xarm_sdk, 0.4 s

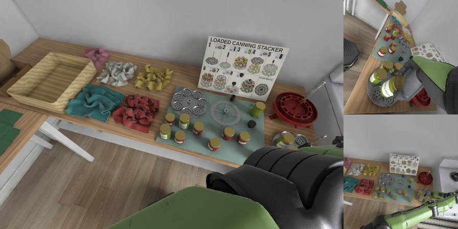R 23 -710 194, 6 -10 -99, 88 47 1, 42, tips 15 18 124, 23 75 126, 7 75 125, -10 43 56. Base. Head -25 57. Camera 113 -30 764, 49 -23 -84, -42 -91 0
arm.set_servo_cartesian([23.2, -710.2, 193.6, 179.5, 7.0, 118.1])
arm.set_gripper_position(374)
arm.move_thumb(14.9, 17.8, 124.4)
arm.move_index(23.4, 74.8, 125.7)
arm.move_middle(6.8, 75.2, 125.4)
arm.move_ring(-10.3, 43.1, 56.1)
base.move(0.0, 0.0, 0.0)
head.move(-25.0, 57.1)

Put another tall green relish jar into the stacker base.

arm.set_servo_cartesian([24.0, -708.7, 154.8, 179.7, 6.4, 109.4])
arm.set_gripper_position(243)
arm.move_thumb(16.0, 35.7, 121.2)
arm.move_index(22.1, 65.0, 124.2)
arm.move_middle(6.8, 66.3, 123.2)
arm.move_ring(-10.2, 42.3, 56.6)
base.move(-0.1, 0.0, 0.0)
